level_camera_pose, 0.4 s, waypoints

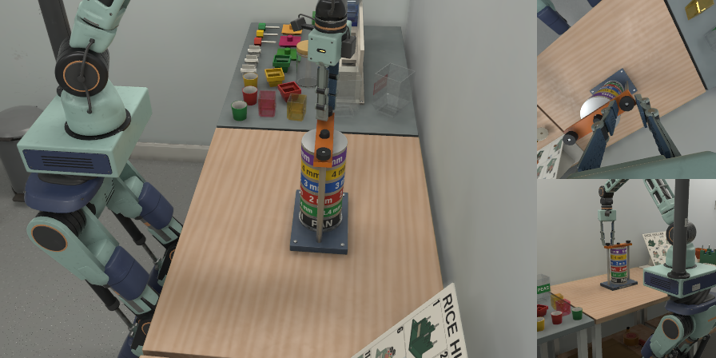R 113 649 1040, 0 100 0, 43 0 90, 39. Base. Camera 934, -1 64 77, 100 2 0
R528662510500600500543500590039 B500500500

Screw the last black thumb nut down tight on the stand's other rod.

R528662510500600500542500591000
